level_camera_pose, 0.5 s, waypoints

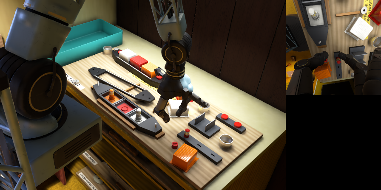R 136 717 855, 5 100 5, 84 -7 54, 31, tips 0 -28 176, 30 122 159, 0 26 178, -30 122 159. Base. Camera 827, 2 60 80, 100 -4 0
R534679464505600505584493554031t500500500i500500500m500500500r500500500 B500500500

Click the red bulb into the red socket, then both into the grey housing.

R548682456507600503592492538031i500502498r500502498
